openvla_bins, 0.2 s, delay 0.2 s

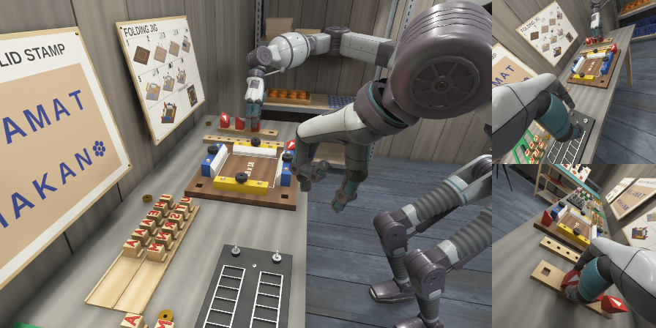R 38 -172 1144, -2 87 49, -27 47 -84, 15, tips 22 33 153, 23 81 155, 9 54 92. L 123 44 463, -2 87 50, 62 40 -67, 26, tips 22 -26 153, 22 -90 155, 9 -54 93. Camera 479, 1 -87 -50

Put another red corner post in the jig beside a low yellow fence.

128 121 124 128 128 128 0 128 129 128 128 127 128 128 128 125 128 128 128 128 128 128 56 128 128 128 128 128 128 128 128 128
